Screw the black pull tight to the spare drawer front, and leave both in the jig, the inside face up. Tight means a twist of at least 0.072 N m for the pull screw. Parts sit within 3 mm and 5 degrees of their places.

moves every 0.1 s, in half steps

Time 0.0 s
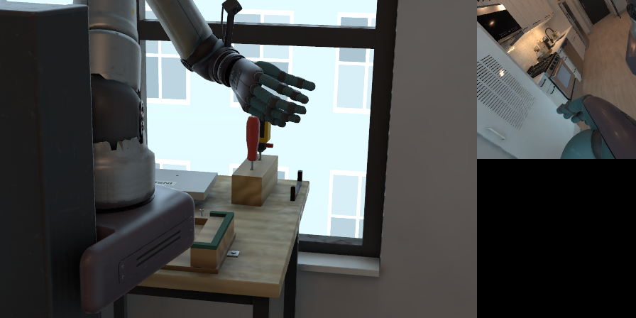C516 R529561571595526483481505402096t515488623i521606624m504606625r487607622l472604602e454488554

R501500497
B500499502
B499497506
B497493512
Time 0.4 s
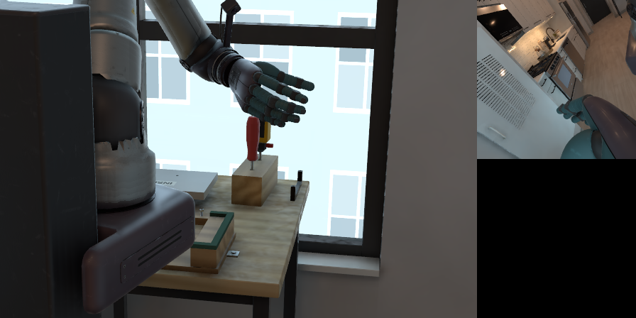C516 R528561572595526484482504402096t515488623i521606624m504606625r487607622l472604602e454488554

B495489518
R502498495 B494486525
B493483531
B492480537
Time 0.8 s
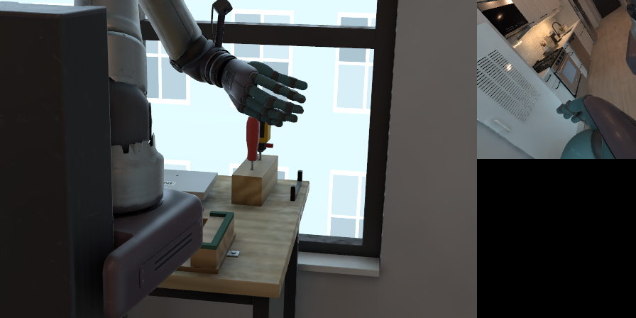C516 R526561572596526491489505401096t515488623i521606624m504606625r487607622l472604602e453488549

B491476542
B490473548
B489470553
B488467558
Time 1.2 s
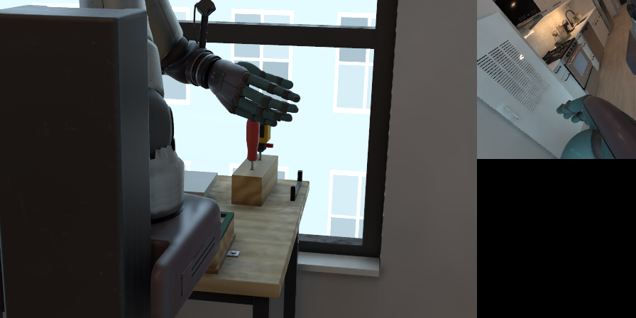C516 R522561574596526505504505400096t515488623i521606624m504606625r487607622l472604602e453488541

B487465562
B486463567
B485460571
B485458575
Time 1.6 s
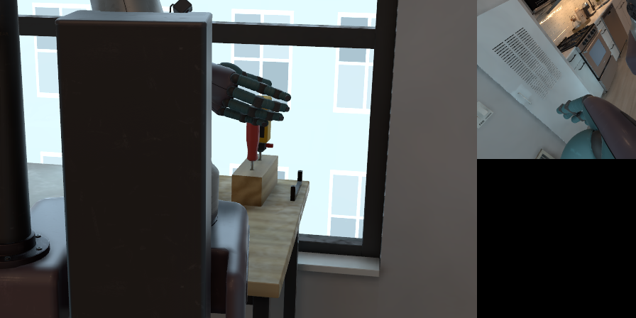C516 R515561574593526524524505403096t515488623i521606624m504606625r487607622l472604602e454488529

B484456577
B484454580
B484453583
B484452585
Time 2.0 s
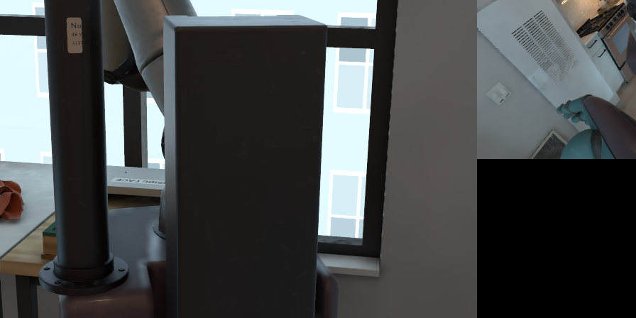C516 R508561574585526546546505411096t515488623i521606624m504606625r487607622l472604602e460488515

B483451586
B483450587
B483450588
B483450588
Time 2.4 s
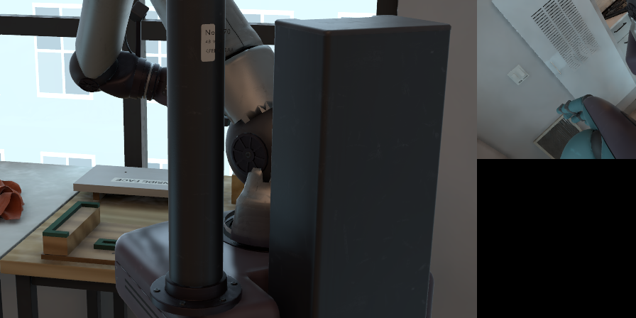C516 R501561571571526566567505426096t515488623i521606624m504606625r487607622l472604602e468488502

B483451588
B483451587
B483451586
B483452584
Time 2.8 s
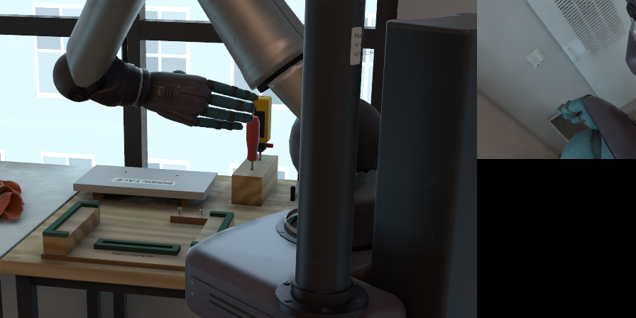C516 R494561566552526581584505445096t515488623i521606624m504606625r487607622l472604602e480488491

B484453582
B484455580
B485457577
B485459574
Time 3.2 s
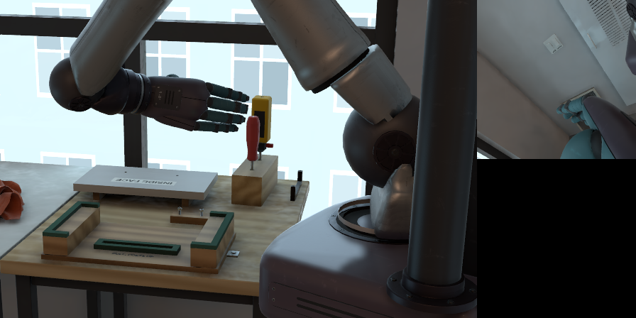C516 R489561561531526591594505466096t515488623i521606624m504606625r487607622l472604602e493488485

B486461570
B486463566
B487465561
B488468557
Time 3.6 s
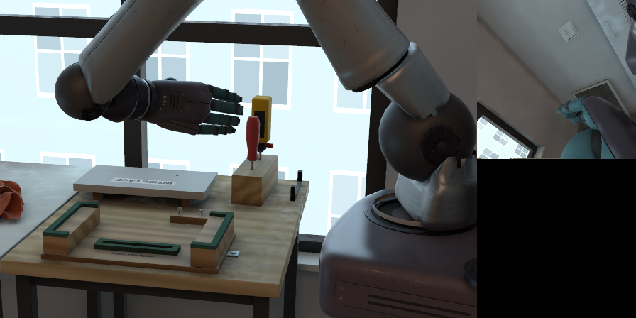C516 R486561556514526596599505485096t515488623i521606624m504606625r487607622l472604602e505488482

B489471552
B490474546
B491477541
B492480535
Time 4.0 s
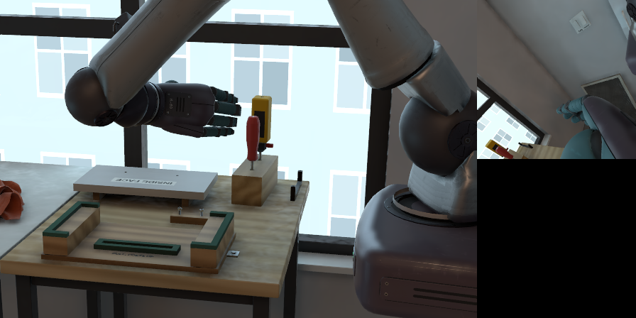C516 R485561552501526596600505498096t515488623i521606624m504606625r487607622l472604602e514488481

B493484530
B495487523
B496491517
B498494511
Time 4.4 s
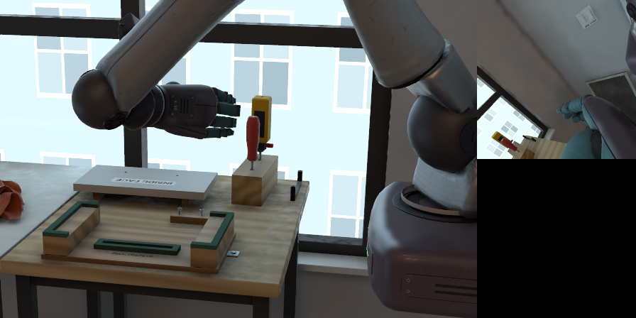C516 R484561550495526596600505504096t515488623i521606624m504606625r487607622l472604602e519488481

hold
hold
hold
hold
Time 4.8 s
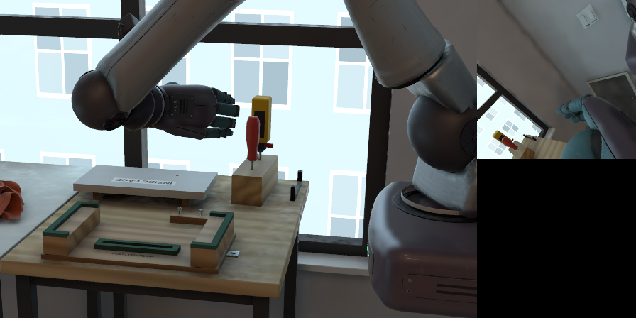C516 R484561550494526596600505505096t515488623i521606624m504606625r487607622l472604602e519488481

hold
hold
hold
B500496500
B501487500
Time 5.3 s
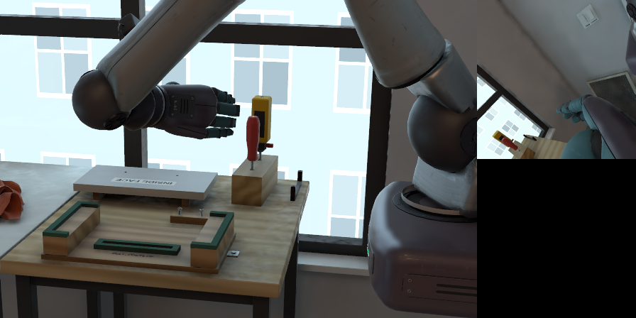C516 R484561550494526596600505505096t515488623i521606624m504606625r487607622l472604602e519488481

B501476501
B502466501
B502457502
B503449502
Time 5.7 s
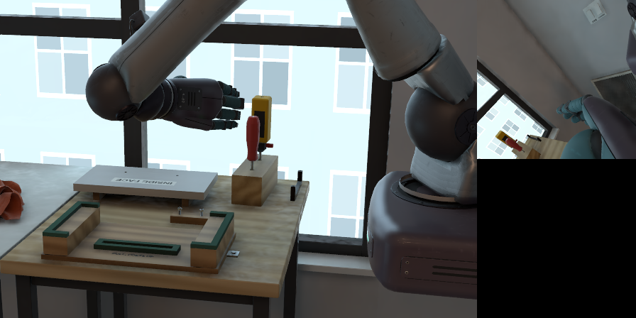C516 R486561565494526596600505505096t515488623i521606624m504606625r487607622l472604602e521488494

B503442502
B504437502
B504433502
B504431503
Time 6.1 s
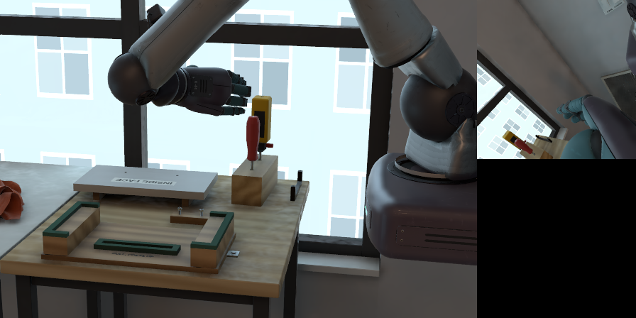C516 R489561592493526596600505506096t515488623i521606624m504606625r487607622l472604602e524488520

B504430503
B504431503
B504433502
B503437502
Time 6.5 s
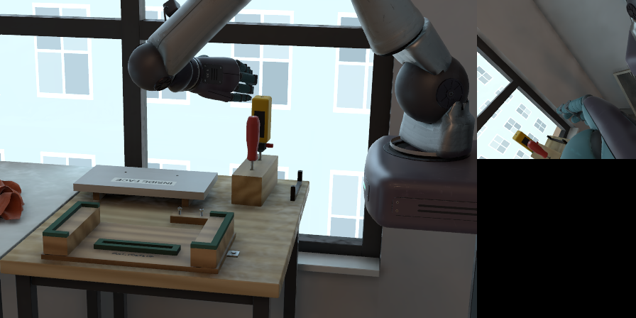C516 R492561620492526596600505507096t515488623i521606624m504606625r487607622l472604602e528488548

B503442502
B503449502
B503457501
B502466501
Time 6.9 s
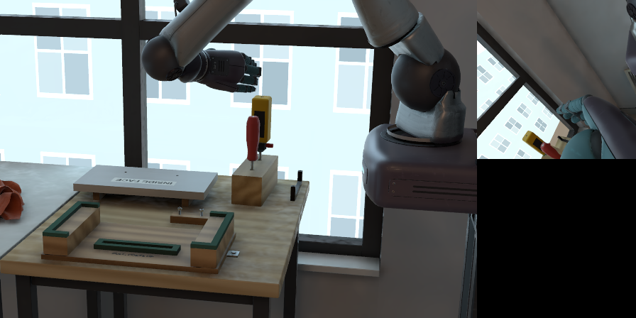C516 R494561640492527596600505507096t515488623i521606624m504606625r487607622l472604602e530488570

B501475501
B500485501
hold
hold
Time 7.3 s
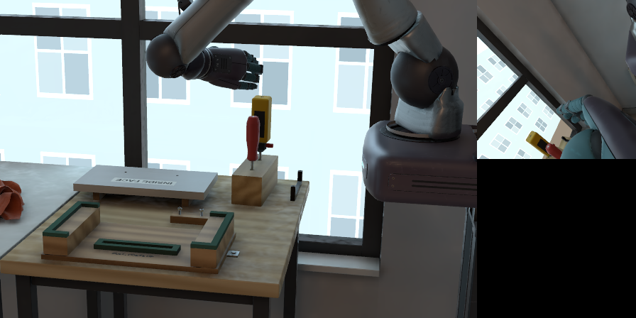C516 R495561645492526596600505507096t515488623i521606624m504606625r487607622l472604602e532488577

hold
hold
hold
hold
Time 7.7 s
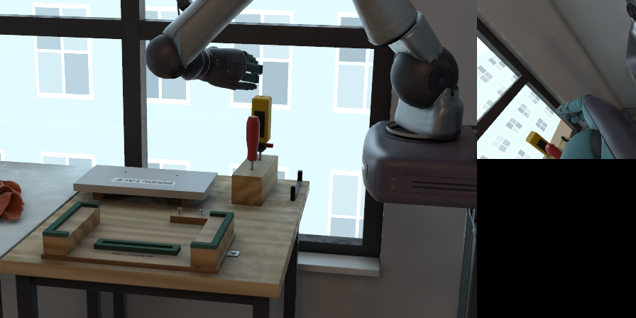C516 R495561645492526596600505507096t515488623i521606624m504606625r487607622l472604602e531488577

Rm500497500
Ri498500500m500480498r500487501l500497502
Ri496500500m501453483r500460494l502476507
Ri495500500m502445459r502439468l506444494
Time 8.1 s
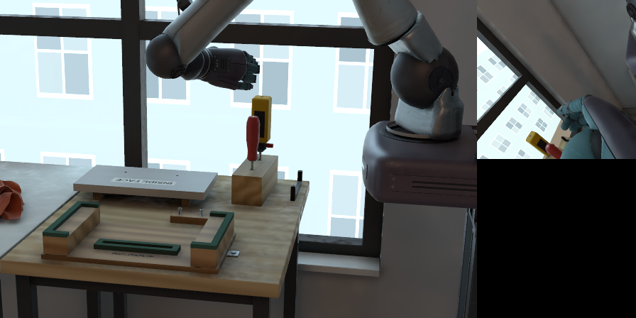C516 R495561645492526596600505507084t515488623i518605624m505569616r487577619l473588609e531488577

Rm502462454r503450451l507440465
Ri498500500m501485468r502476457l504463454
Rr501495479l501492468
Rl500501486
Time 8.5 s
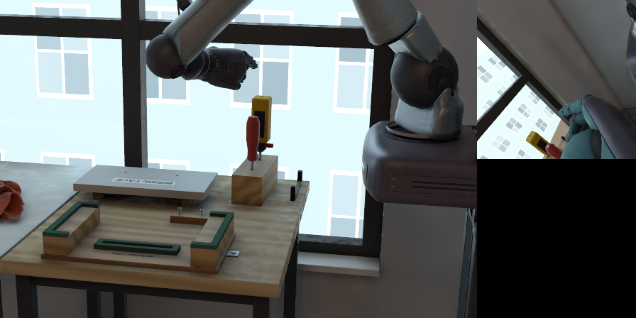C516 R495561645492526596600505507072t515488623i515605624m506543575r490539571l478539564e531488577

Rt500502501i500498501r500501495l501501494
R518508512497510508500t500512501i500489501r500501495
R539518528494524521500i500488501
R566530545490542533500t500513501i500488498
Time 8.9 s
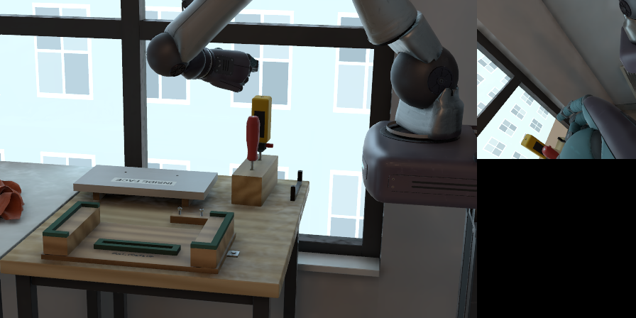C516 R499563647498528596599511499054t515499626i516593625m506543575r490540566l479539559e531488578

R581538555487552544500i500488489
R589542556487560548500t500503498i500486483
R588544550487562548500t500506493i501489486
R585544540487564548500t500510485i501490493
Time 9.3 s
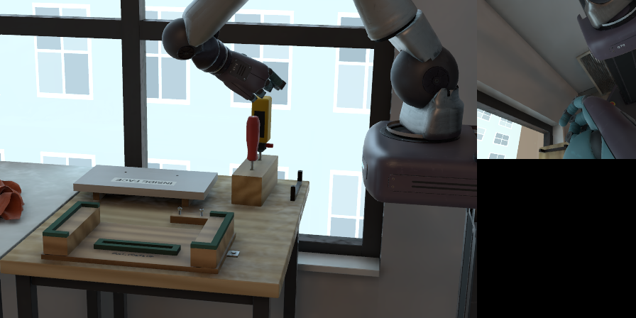C516 R514571656522537590586536464037t516508621i516576609m506543575r490540566l479539559e533485587

R580546531487566546500t500510484i501490498
R575546521487566544500t501510488i501494499
R568548516485566544500t501510495i501495500
R559548507485566544500t501510498
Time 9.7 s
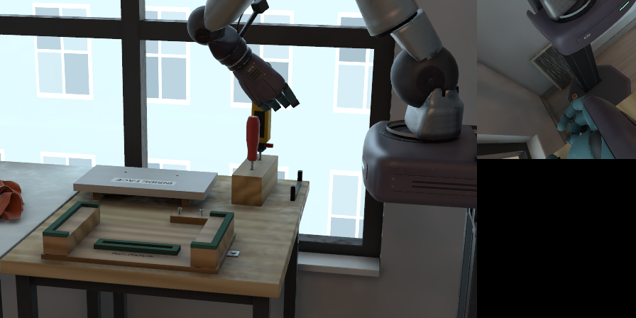C516 R527580659543552574553551433020t517521607i517568608m506543575r490540566l479539559e536483596

R553550502483566544500t500502499i500497499m500500499
R542550499483566542500t500496500i500499500
R534550498483566544500t501502500m500501500e517494546
R524548499483564544500e517496546
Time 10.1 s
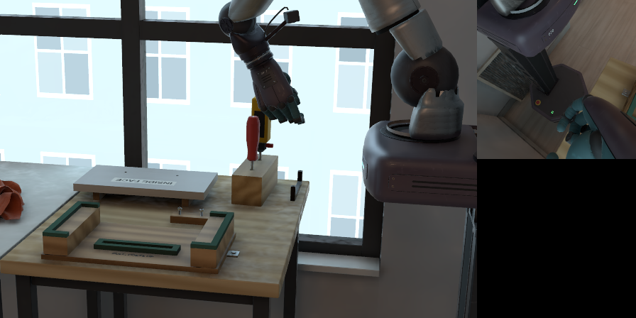C516 R535590658552571548508552415017t517523607i518567608m506543574r490540566l479539559e540481604

R514544500483564546500t500504500
R507542505485564546500t499502499i500497499
R503538510487564548500t500509497i501490496m501500498r500501498l500500498
R502534518489564548500t500500499i500499500m501500500r500501500l500500501
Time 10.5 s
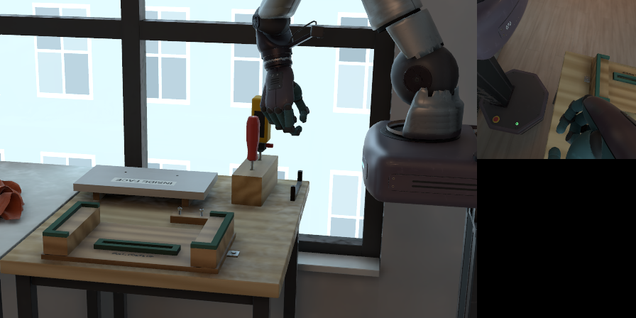C516 R535598657543587523462540417008t517530605i518561606m506544573r490541565l479539558e544480613

R501528526492562549500t501500501i500503501m500500501r500500501l500500501
R502522536496564549500t500497502r500500501
R505516544499564546500
R512512553501566544500e535500542
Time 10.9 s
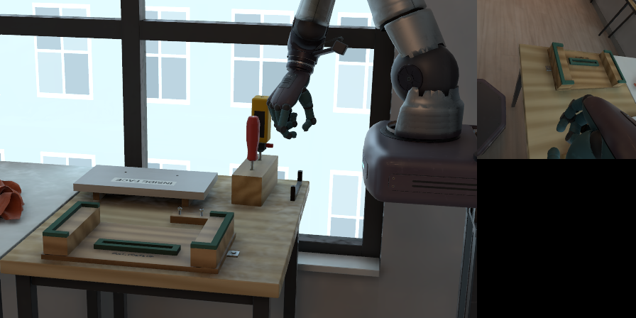C516 R535602663523597507425522438013t517528607i518566608m506544575r490541566l479539560e550480622

R519508560505568542500
R530504571509570539500
R541498578510570535500
R546502583510568531500
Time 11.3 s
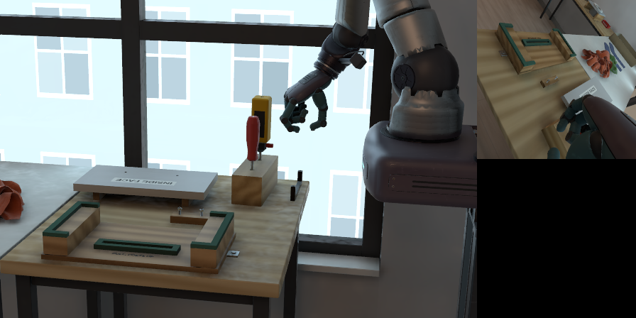C516 R539603676503600506403504476013t517527607i518566608m506544575r490541566l479539560e557480629

R542512586509564525500
R528532587504554518500
R512550589499544508500
R496570587492532501500
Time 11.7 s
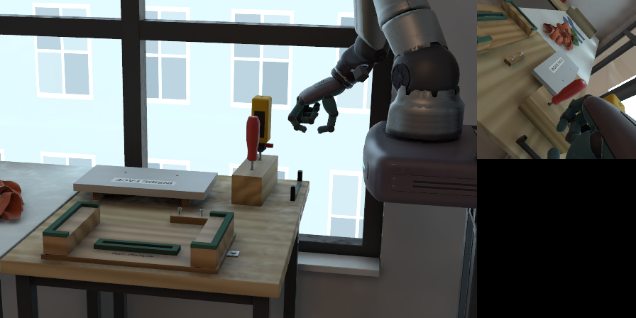C516 R543609691496600508400495507013t517527607i518566608m506544575r490541566l479539560e560485639

R482586587487524495500e460582587
R477592577487516493500e457588582
R475590561489510493500e462584571
R476578539494506497500e474570553
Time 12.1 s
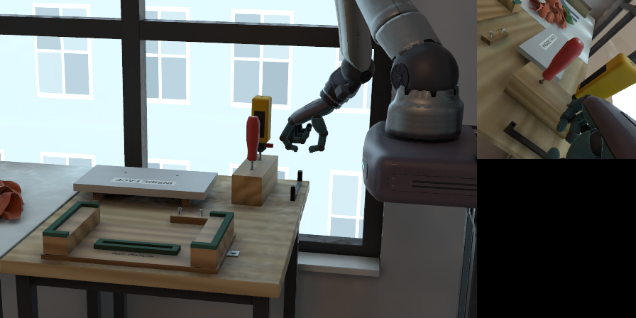C516 R540624704500600500401500517013t517527607i518566608m506544575r490541566l479539560e553499653

R478566521
R485546508
R492524501
hold
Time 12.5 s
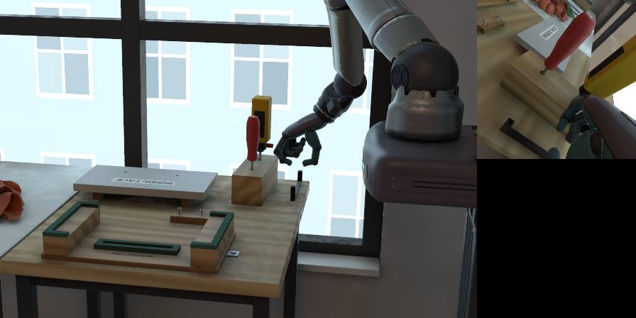C516 R537632706500600499402500518013t517527607i518566608m506544575r490541566l479539560e551507659

hold
hold
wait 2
R502496496
hold
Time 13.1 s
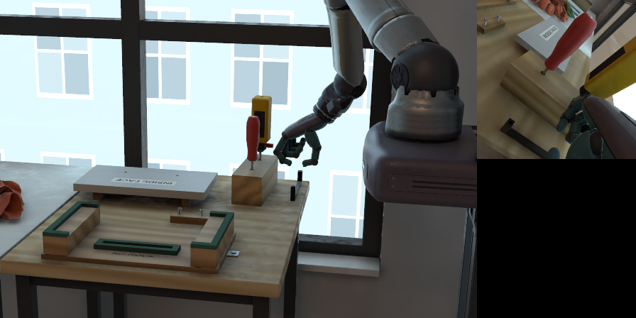C516 R537632706500600500402500518013t517527607i518566608m506544575r490541566l479539560e551507659

hold
R502498496
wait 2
R500524500500502500500
R500550500
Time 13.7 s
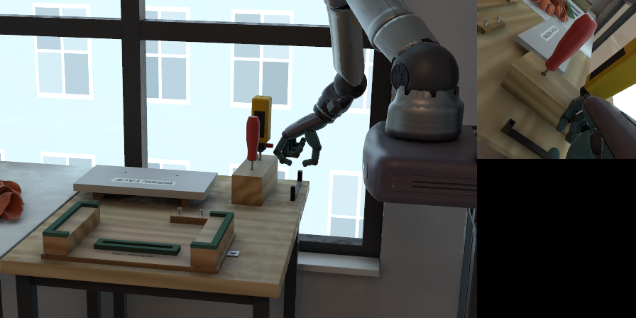C516 R537632705500600500402500518013t517527607i518566608m506544575r490541566l479539560e551507659

R500566500500504500500
R500562502
R500550500
R500540500i499500500
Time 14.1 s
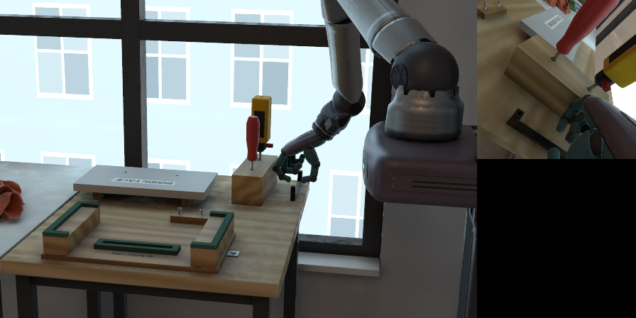C516 R537643706500600500402500520013t517527607i518566608m506544575r490541566l479539560e551515664

R502532498
R502528498
R502518498
hold
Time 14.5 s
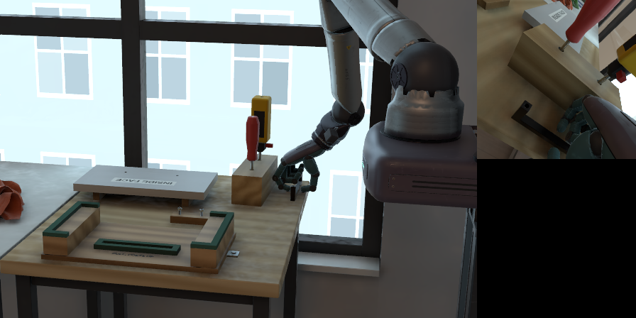C516 R537649706499600500402500520013t517527606i517566607m506544575r490541566l479539560e551519667

R502502498
hold
hold
hold
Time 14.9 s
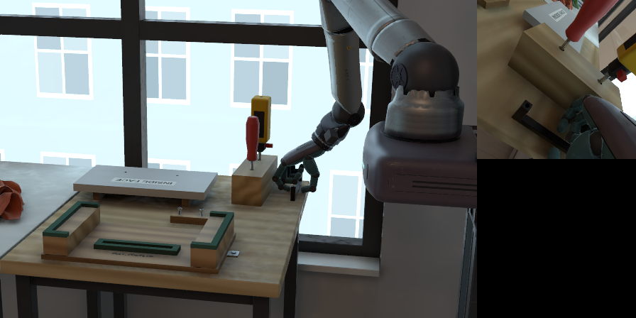C516 R537649706499600500402500520013t517527606i517566607m506544575r490541566l479539560e551519667

R502498498t500505500i500496501
R502494498
R502492498i500495500
Ri501495500
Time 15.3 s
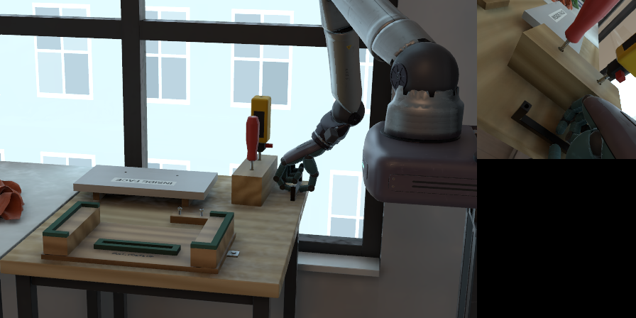C516 R537648706500600500402500520006t517532606i518562608m506544574r490541566l479539560e551518666

Rt500501500i501495500
Rt500502500i500495500
Rt500503500i500495500
Rt500503500i500495500
Rt500500499i500498499
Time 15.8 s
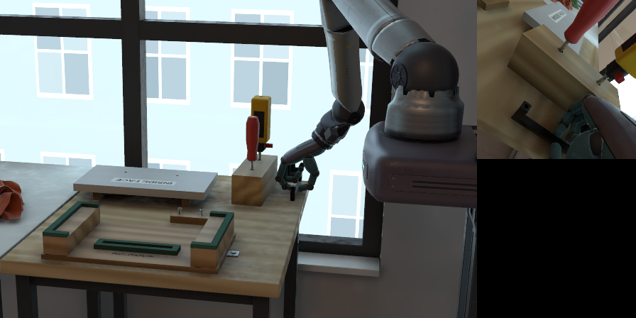C516 R537648706500600500402500520001t517534607i518557609m506544574r490541566l479539560e551518666

Rt501502498i501497497m500500498r500500498l500500498
Rt501505497i501495496m500500497r500500497l501500497
R502494496m500500497r500500497
R507468487t500506497i501493497m500500497r500500497l501501497
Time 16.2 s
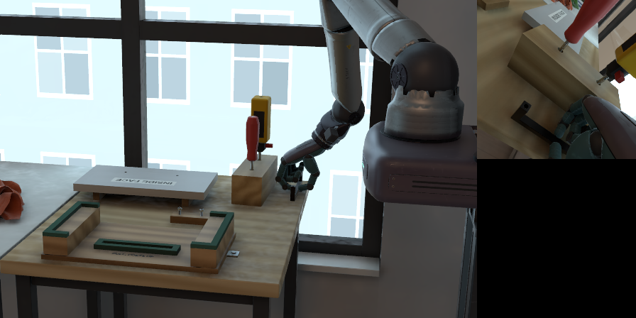C516 R537648706500600500402500520001t518534606i519556608m506544572r490540564l479539557e551518666

R511440475m500500497r500500497e498448468
R505422455502492500500m500500497r500500497l500500498
R490424433500482500500m500500497r500500497l500500498
R467440409500470500500
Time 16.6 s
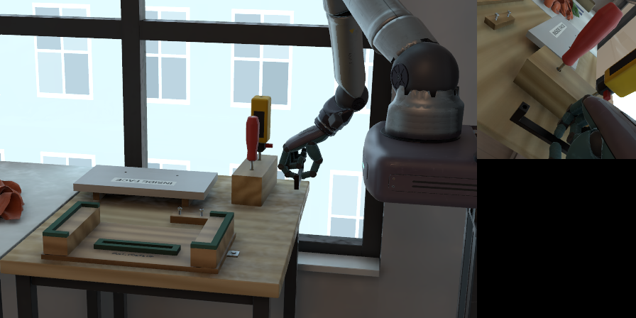C516 R537637699500600500401500516001t517534606i518556609m506544568r490540560l479540554e551508660

R449456393500462500500m500500497r500501497l500501498
R438468384500458500500
R434472385502456500500t501506497m500500497l500501498
R432474385502456502500r499501498
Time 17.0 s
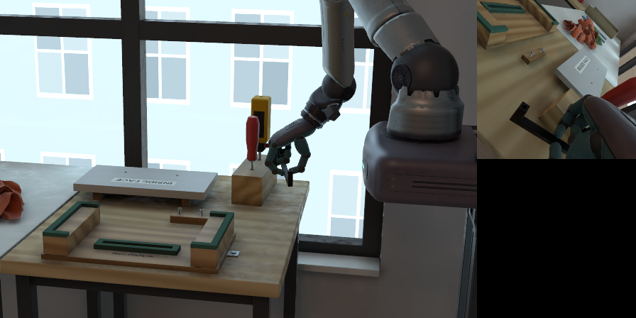C516 R528630681500600501400500493001t517534606i518556609m506544565r490541558l479541552e548499650

R428474388500454502500e469470443
R423480392500452502500m500501499r500501499l500501499
R416486397500450500500
R410494402500448500500
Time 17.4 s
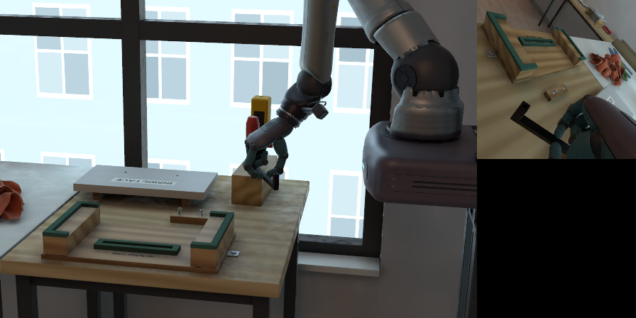C516 R514627662499600502406499465001t517534606i518556609m506545563r490542556l478542551e542495640

R407496406500448502500
R405498406502446502500
R403498407502446502500
R403498407502446502500e446514450
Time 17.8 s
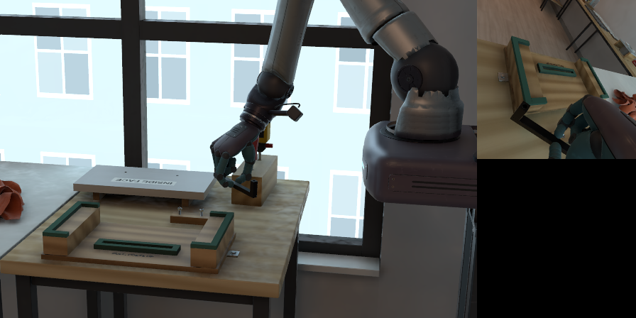C516 R497627646498600502423500437001t518534606i518556609m506545563r490542556l478542551e534495633

R403498409500446502500
R403500407500448502500
R403502409500448502500
R403508411502452502500
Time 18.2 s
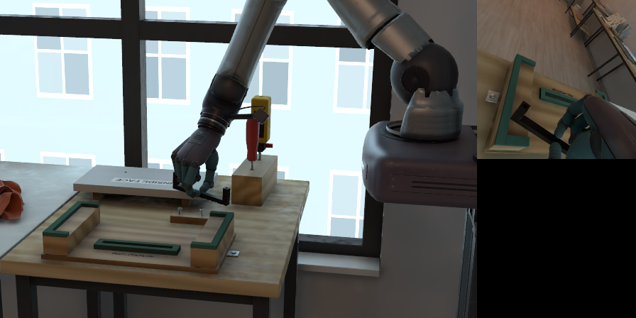C516 R480627630497600502446500416001t518534606i518556609m506545563r490542556l478542551e525499625

R403514411502456502500
R403520411502460502500e438550451
R405522414500462502500e438556449
R417522425500468502500e447556456
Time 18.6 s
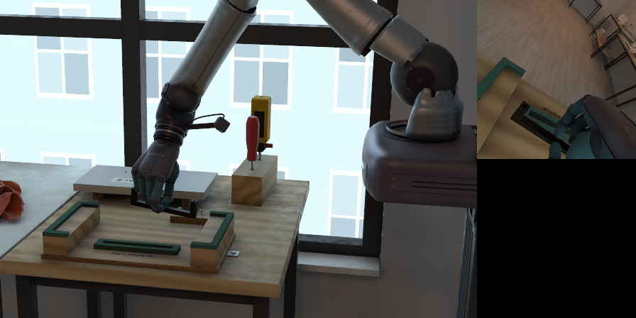C516 R463630615496600502470500405001t518534606i518556609m506545563r490542556l478542551e515507617

R433522439500474500500
R457524461500482500500
R477528476
R491534491500496502500
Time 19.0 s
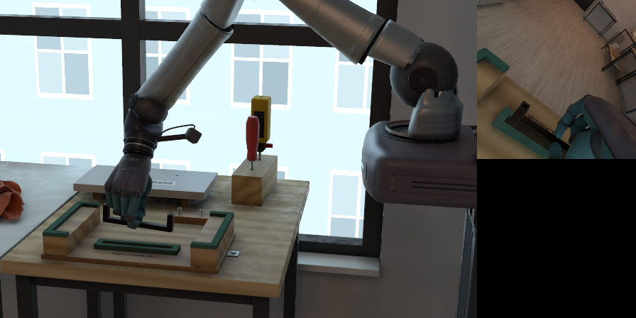C516 R453635606496600501482501402001t518534606i518556609m506545563r490542556l478542551e508515612

R498536498
R502526502
R502512502
hold
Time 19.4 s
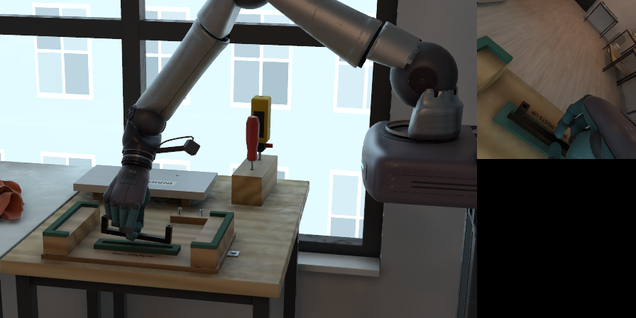C516 R452640606495600501483501401001t518534606i518556609m506545563r490542556l478542551e507518613

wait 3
R502498502
R502498504
hold
hold
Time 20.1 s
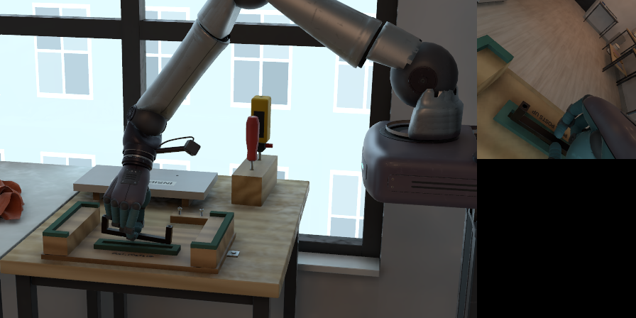C516 R453640606495600501483501402001t518534606i518556609m506545563r490542556l478542551e507518614

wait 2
R504500500500500496500
R504502498497498494500
R504502496
R502502496
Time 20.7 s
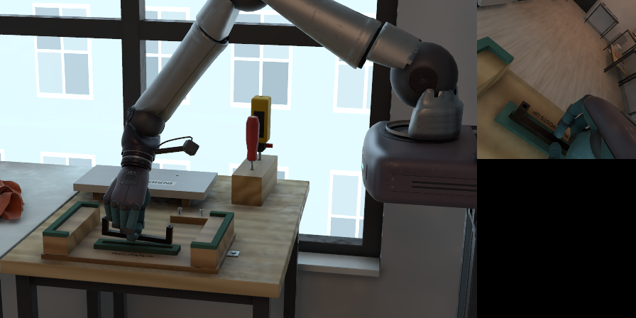C516 R453640606497600500483500401001t518534606i518556609m506545563r490542556l478542551e506520613

R502502498
R502504498
R502506498
R502506498
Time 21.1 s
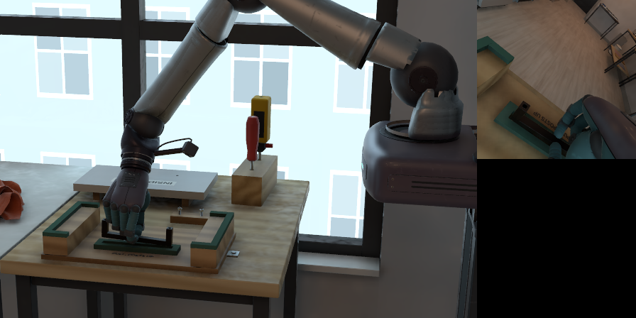C516 R453641605498600500484500401001t518534606i518556609m506545563r490542556l478542551e506520613

R502506498
R502506498
R504506500500500498500
R504504500500500496500
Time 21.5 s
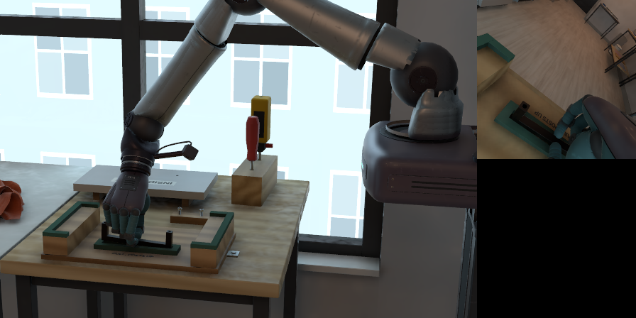C516 R453643605498600500484500401001t518534606i518556609m506545563r490542556l478542551e505521613

R504504502499500492500
R502504502499500492500
R502502502i501493495r499501500
hold
